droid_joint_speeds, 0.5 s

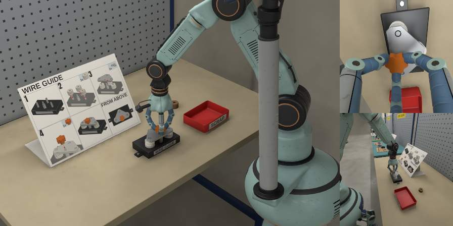R joints -19 21 116 -4 36 64, 401 139 91, 0 0 -100, 73 -68 0, 25, tips 0 -20 146, 19 10 145, -17 10 146. Torso joints 289. Base. Camera -558 1183 1046, 56 -64 -53, -76 -66 -1

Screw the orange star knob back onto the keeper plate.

[0.01, 0.00, 0.00, 0.02, -0.01, 2.06, 0.93, 0.000, 0.000, 0.000, 0.000, 0.000, 0.000, 0.000, 0.000, 0.000, 0.000, 0.000, 0.000, 0.000]
